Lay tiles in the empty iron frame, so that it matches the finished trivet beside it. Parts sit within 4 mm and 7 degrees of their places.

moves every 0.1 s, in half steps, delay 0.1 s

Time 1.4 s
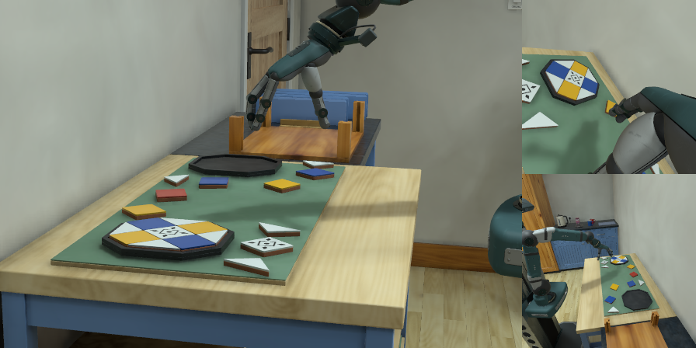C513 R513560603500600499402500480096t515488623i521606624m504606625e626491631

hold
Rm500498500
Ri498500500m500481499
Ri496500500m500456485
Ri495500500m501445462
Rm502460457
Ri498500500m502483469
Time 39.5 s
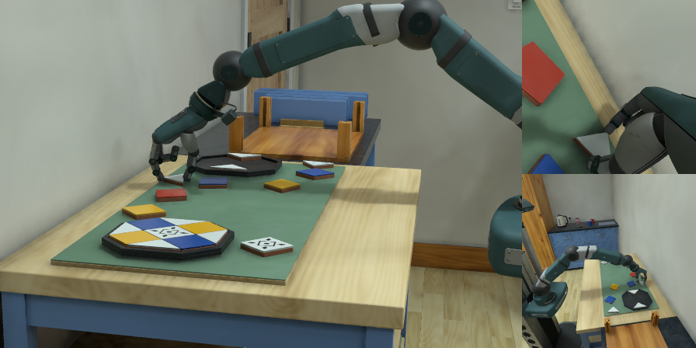C513 R460596663499598518400500493021t515522624i515572625m507543568e572520644

R500474500
R502470502
R518466513500502500500
R539464528500506500500
R562468542500510500500
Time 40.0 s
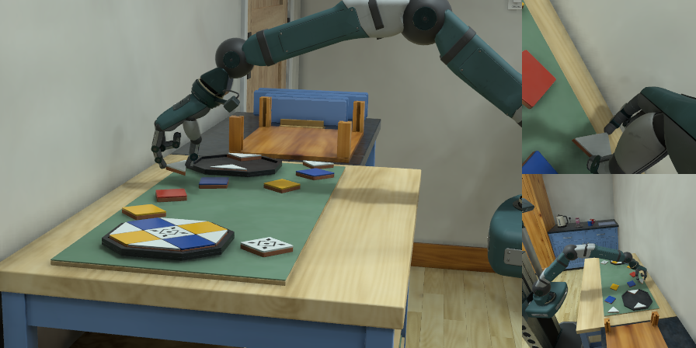C513 R462590665499598519400500494021t515522624i515572625m507544566e575518644

R576478552500512500500
R583486557500514500500
R587492558500514498500
R587496560500516498500
R585500560500516498500
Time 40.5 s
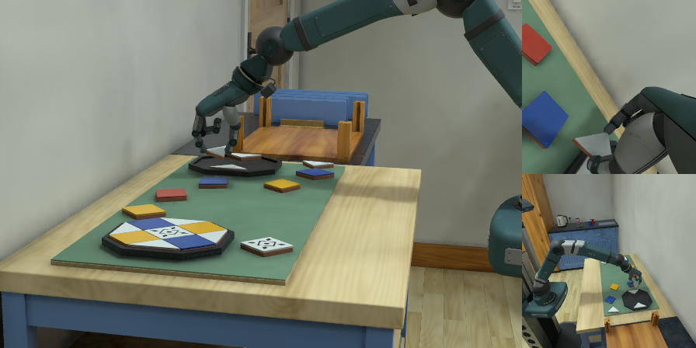C513 R482585678501598518400500505021t515522624i515572625m507544566e589506646

R581504559500516498500
R577510556500514498500
R565514548500512500500
R551516538500510500500
R533516525500508498500
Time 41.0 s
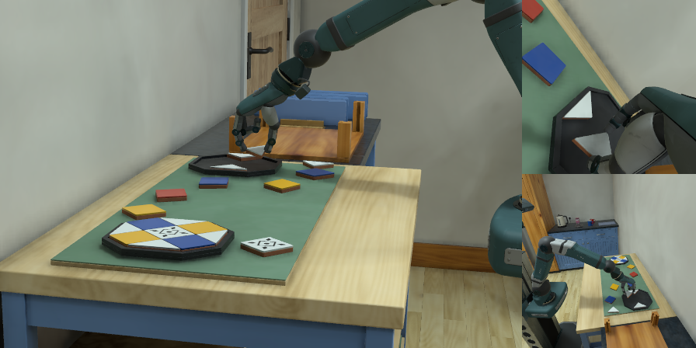C513 R501587690502598518402499518021t515522624i515572625m507544566e602499648

R521518517
R512514510
R505506505500502500500
hold
hold
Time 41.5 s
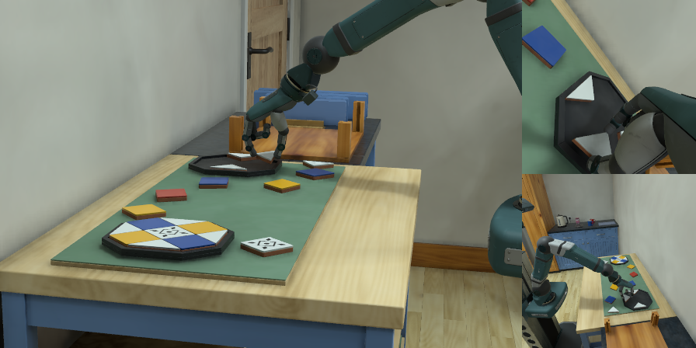C513 R505590693504598517402500521021t515522624i515572625m507544566e603499648

R500504500
R500510500
R500514500
R500514500500498500500t500504500i500496500
Rt500501500i500499500
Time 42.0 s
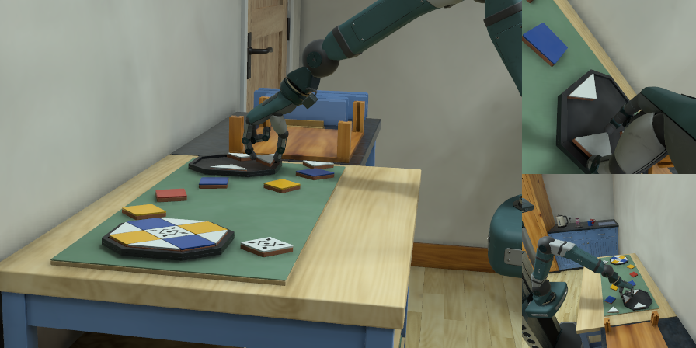C513 R505592693504598517402500521021t515522624i515572625m507544566e603499649

Rt500499500i500501500
R500500498500500500500t500497500i500503500
Rt500495500i500505500
R500500500t500491500i500508500m500499504
Rt500493500m500499505
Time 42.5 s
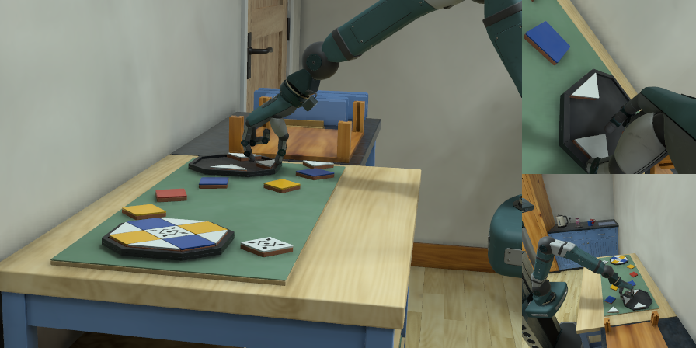C513 R504593693504598517402500520028t515518625i515576625m507544566e602499649

Rm500500506
hold
Rm499500503
R502500500
R506504499m500500501
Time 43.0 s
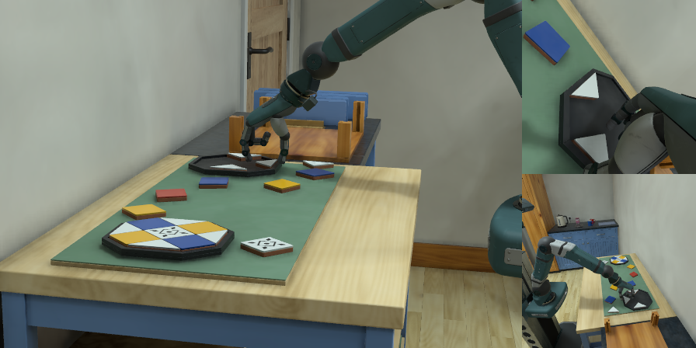C513 R504593693504598517402500520035t515512625i515581625m506544574e602499649

R510506498
R510504498
R508502499
R508500499
R506500499
